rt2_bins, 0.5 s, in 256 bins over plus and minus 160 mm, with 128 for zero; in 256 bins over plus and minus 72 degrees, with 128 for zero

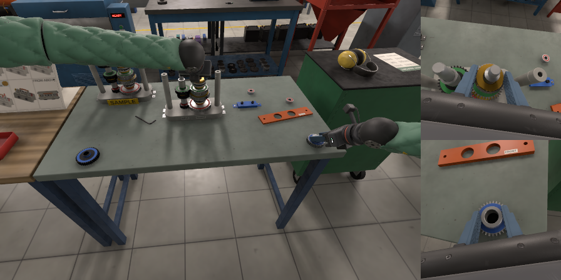R 644 -471 31, 66 25 -71, 34 -94 -1, 37. L 885 -36 173, 70 -12 -71, -18 -98 0, 47. Base. Head -6 45. Camera 141 -13 576, 69 -7 -72, -10 -100 0

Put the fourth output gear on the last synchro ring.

0 138 147 163 128 127 127 192 127 128 128 128 128 128 119 128 128 128 128 128
